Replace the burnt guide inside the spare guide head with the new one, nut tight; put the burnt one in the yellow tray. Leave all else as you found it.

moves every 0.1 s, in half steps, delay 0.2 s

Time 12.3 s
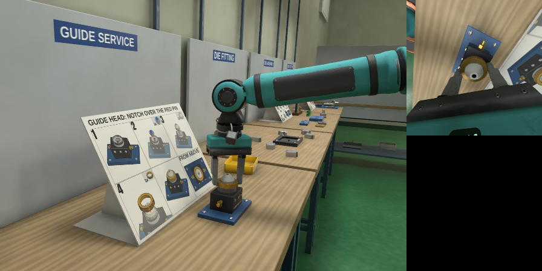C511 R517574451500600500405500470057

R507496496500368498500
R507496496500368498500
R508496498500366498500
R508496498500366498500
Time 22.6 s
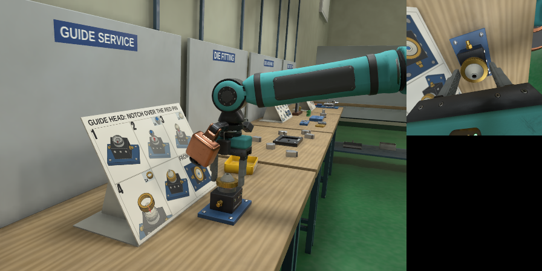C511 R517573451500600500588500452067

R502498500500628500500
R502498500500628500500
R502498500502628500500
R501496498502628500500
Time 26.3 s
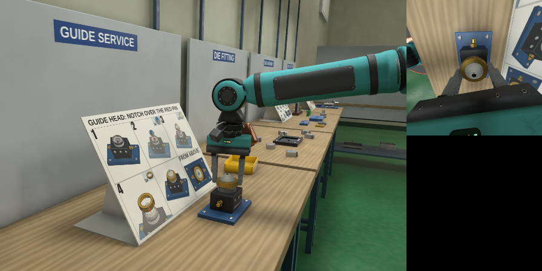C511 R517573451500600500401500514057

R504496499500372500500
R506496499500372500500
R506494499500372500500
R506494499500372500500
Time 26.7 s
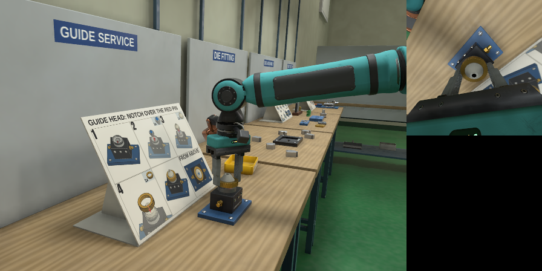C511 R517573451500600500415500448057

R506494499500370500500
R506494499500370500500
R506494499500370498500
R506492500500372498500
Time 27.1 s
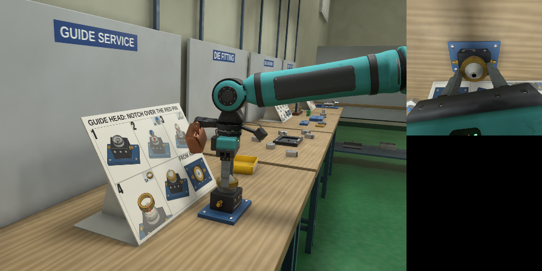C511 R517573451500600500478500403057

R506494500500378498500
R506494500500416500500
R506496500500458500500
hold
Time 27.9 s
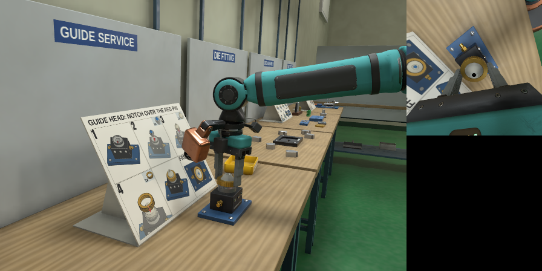C511 R517572451500600500568500427057

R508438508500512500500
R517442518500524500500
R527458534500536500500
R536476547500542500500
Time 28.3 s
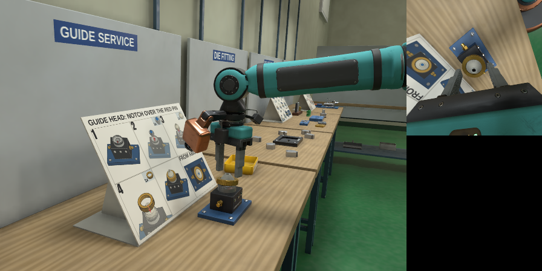C511 R518565451500600500565500424058

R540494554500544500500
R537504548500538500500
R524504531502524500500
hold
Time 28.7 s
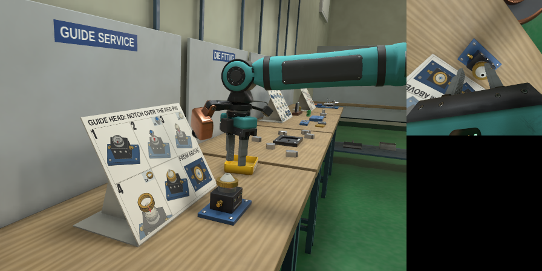C511 R523561458499600500547500412046

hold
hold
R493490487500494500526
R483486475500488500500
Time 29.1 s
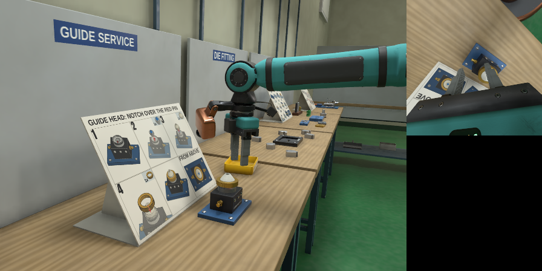C511 R526562462500600500538500407046

R468492454500480500500
R459506442500476500500
R461520444498478500500
R471526460498482500500
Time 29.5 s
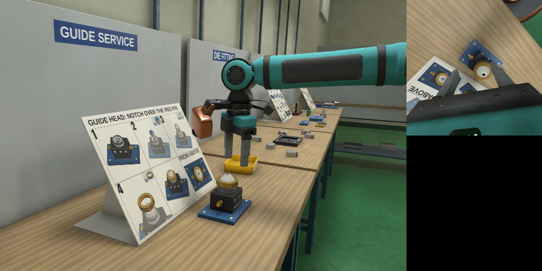C511 R522561457500600501545501411072

R486520479
R496510491500494500500
R501502498
hold
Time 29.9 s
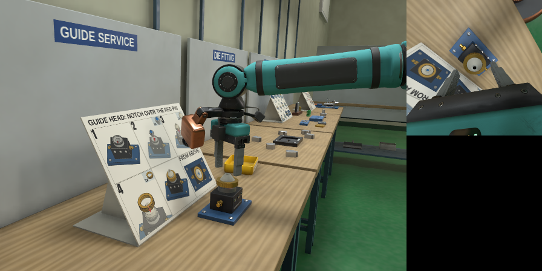C511 R517565451500600500554500416072

hold
R502516500
R502534500
R502544500
R502538500
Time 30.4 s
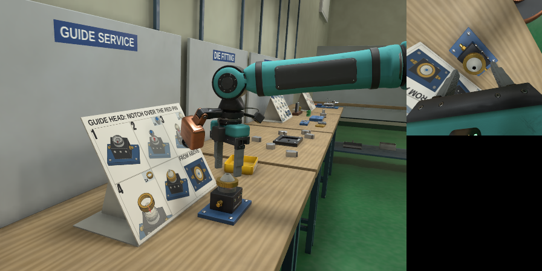C511 R517566451500600500554500416072

R504522499
R504510499
hold
R502498500
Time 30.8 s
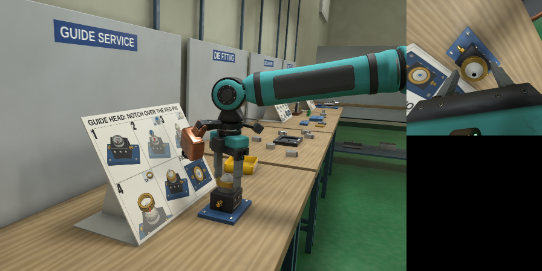C511 R517573451500600500554500416072

R500498500500500500474
hold
R502498500
hold
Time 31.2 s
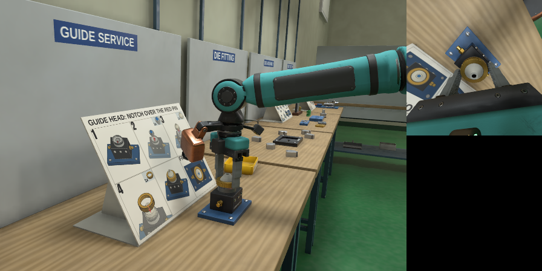C511 R517573451500600500554500416062

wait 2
R502496500500496502500
R502492500500490502500
R502492500500476500500
R502490500500462500500
R502492500500446500500
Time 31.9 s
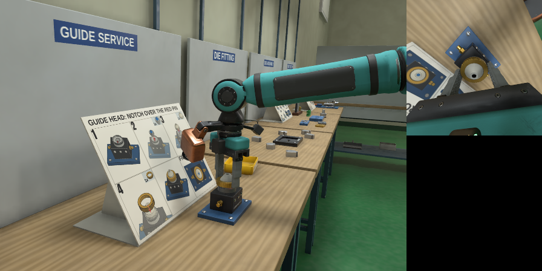C511 R517573451500600500556500417059

R502492500500442500500
R502496500500458500500
hold
hold
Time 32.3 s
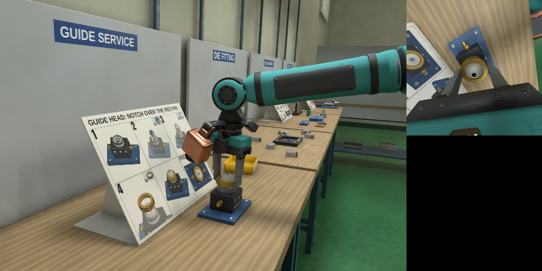C511 R517572451500600500579500439058

hold
R502474500
R504452501500502500500
R508438508500514500500
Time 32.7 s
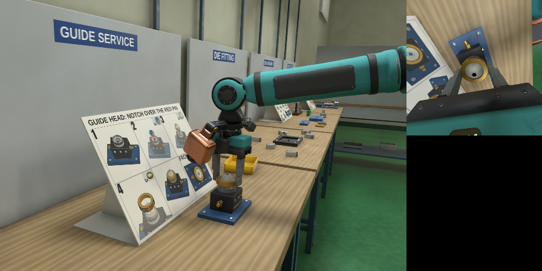C511 R517572451500600500582500443058

R515442517500526500500
R524458531500538500500
R533476541500544500500
R537492548500546500500
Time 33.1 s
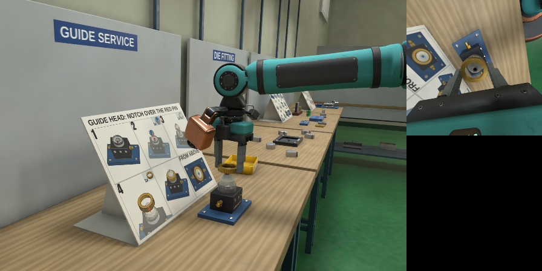C511 R518563453500600500576500435058

R539502550500546500500
R537508550500546500500
R537514548502546500500
R534520547502546500500
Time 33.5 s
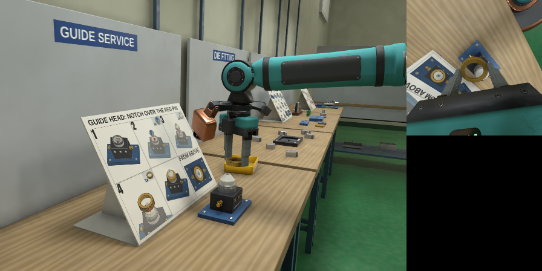C511 R524562461500600499555499417058

R534526545502546500500
R533530543500546500500
R533534539500546500500
R530538536502548500500
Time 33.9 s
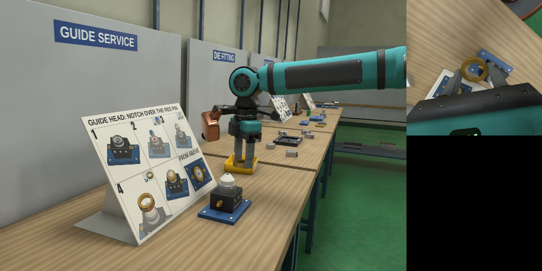C511 R529565469500600499533499406058

R527542534502548500500
R524546529502546500500
R521552526500546500500
R517554520500546500500
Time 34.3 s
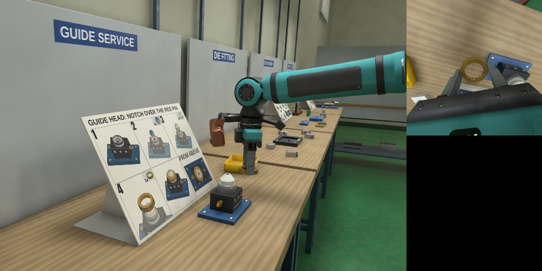C511 R535573476500600499500499400058

R512556516500546500500
R509554510502544500500
R506552507502540500500
R505544503502528500500
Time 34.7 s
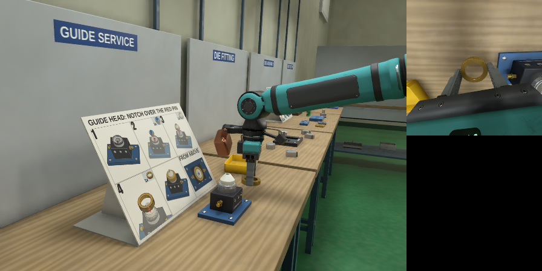C511 R538583480500600499472499404058

R504536501500516500500
R501522498500506502500
R501510498500502502514
hold
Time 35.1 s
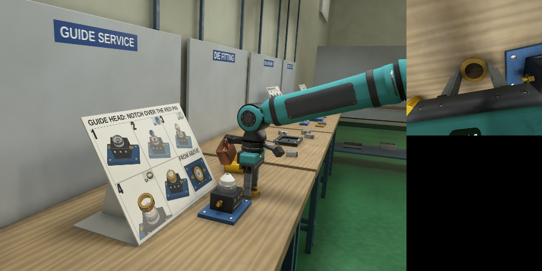C511 R538591481500600500457500410058

R502500500500500500500
hold
hold
hold
R500480498
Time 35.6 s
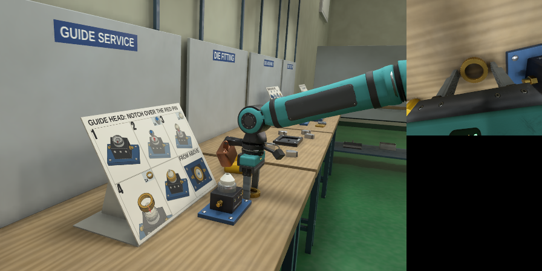C511 R538592481500600500456500410072

R500460498501500504500
R497434495507498513500
R495418487512494524484
R483408473517492533500
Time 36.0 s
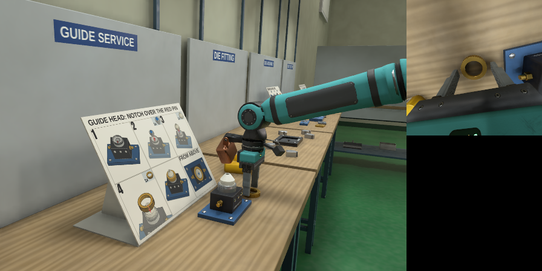C511 R538588481499600500456500410072

R473406459518490539500
R460412446517490541500
R453422437517490541500
R445434429515492542500
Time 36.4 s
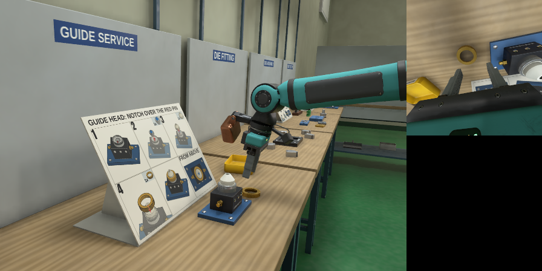C511 R534573476479597509461500408056

R441446422515492542500
R438460417515490542500
R438474417515490542500
R448496431511492536500
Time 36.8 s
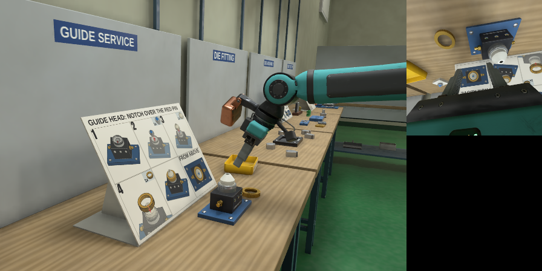C511 R525562463456588516466500406056

R463510450507494529500
R481516472504496517500
hold
hold
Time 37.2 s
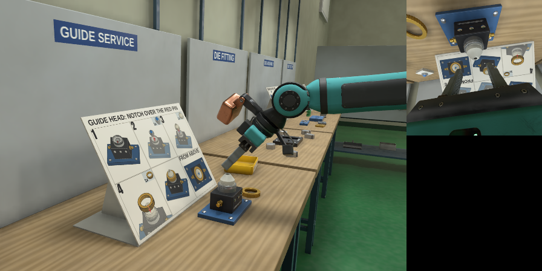C511 R516561452438576520470500405056

hold
hold
hold
hold
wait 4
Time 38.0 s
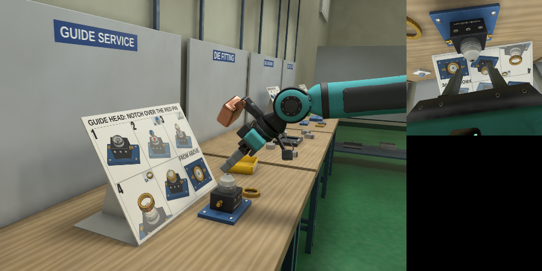C511 R515562451436575520470500404056

R500520498500500500496
R500540498
R500550498
R501542498
R501524498
R502512500
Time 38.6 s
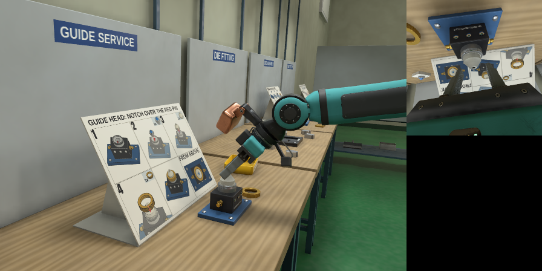C511 R515566451436575520470500404052

R502502500
hold
hold
R501498498500500500476
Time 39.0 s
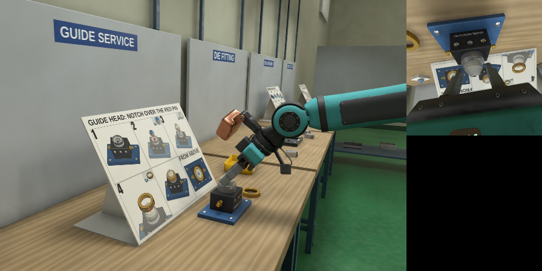C511 R515571451436575520470500404052

hold
hold
hold
hold
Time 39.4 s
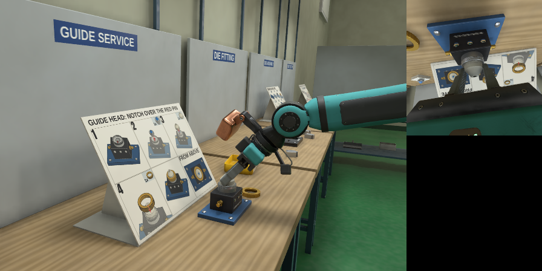C511 R515571451436575520470500404038

hold
R502480500
R501464498
R496450483500496500500
R489454464500492500500
R479474431500486500500
R470502406500482502500
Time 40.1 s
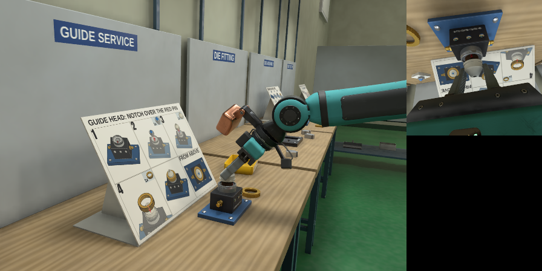C511 R515566451436575519471500404038

R467530393500480502500
R465550393498480500500
R469568401498480500500
R472580412498478500500
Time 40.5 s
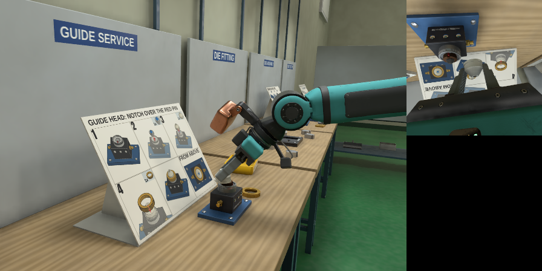C511 R510565437435574514480501402038

R481588433498480500500
R488588453498482500500
R494574477
R500554490500494500500
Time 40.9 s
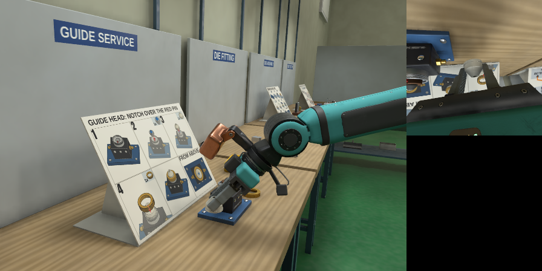C511 R506576423434574507490501400038

R501528498
R502514500500498500516
R502502500
hold
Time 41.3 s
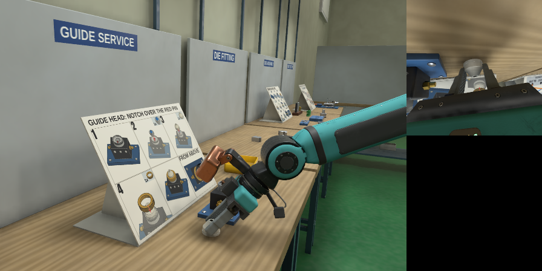C511 R504589418433575502497500400038

hold
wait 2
R501480498
R502460500
R502438501500504500500
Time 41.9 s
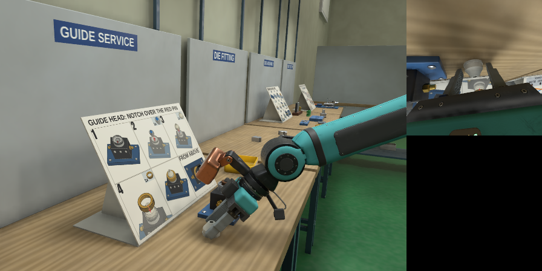C511 R504590418433574502497500400054

R504426509500508500500
R512412530500514500500
R520404555500518500494
R529410583500522500500
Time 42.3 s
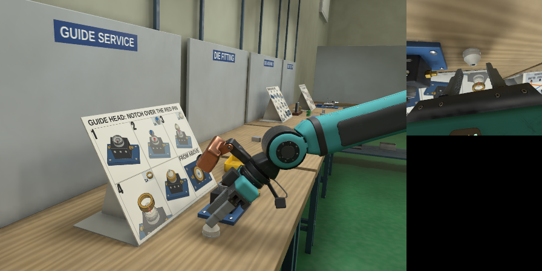C511 R504581419433575503495500400054

R535426600500522500500
R539448614502522500500
R541468615502522500500
R535494598502520500500
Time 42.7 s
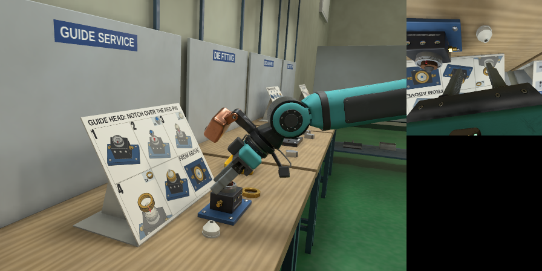C511 R508567429434575509485499401054

R527512574502516500500
R515516542502510500500
R507510519
hold
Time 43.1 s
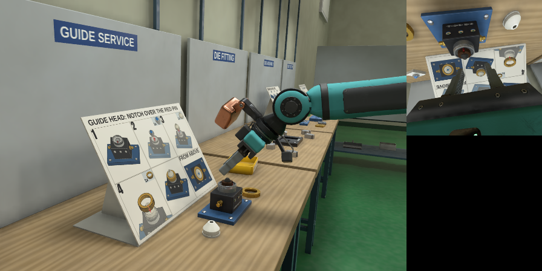C511 R515563449436575517473499404048

hold
hold
hold
hold
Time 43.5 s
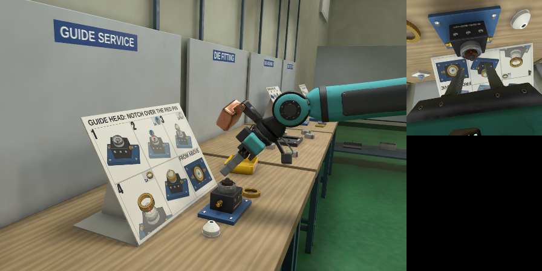C511 R515564451436575519471500404048

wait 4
R502514500500500500496
R502528500
R502536500
R501530498
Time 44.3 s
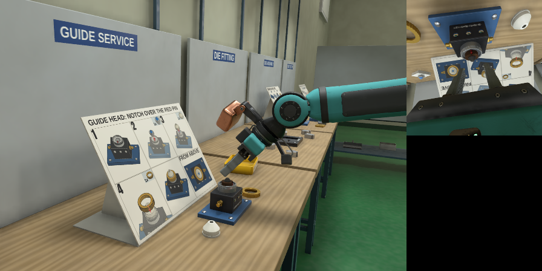C511 R515566451436575519471500404044

R501520498
hold
hold
hold
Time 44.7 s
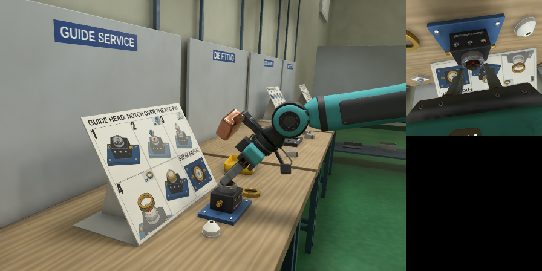C511 R515571451436575519471500404044

R502498500500500500476
hold
hold
hold
hold
